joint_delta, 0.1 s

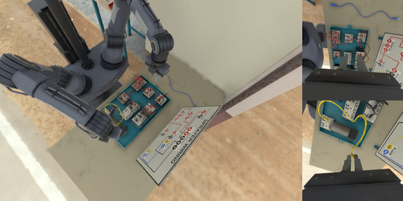R joints -13 26 -4 82 -20 76 -105, 503 -207 222, 1 -2 -100, 88 48 0, 10. L joints -28 19 -11 82 -12 84 -70, 454 144 288, -1 -7 -100, 100 1 -1, 26. Torso joints 470. Base. Camera 689 -186 946, -22 31 -93, 73 68 5

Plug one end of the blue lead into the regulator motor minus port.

R502499516507550514518490 L483471479532463511585500 B500500500
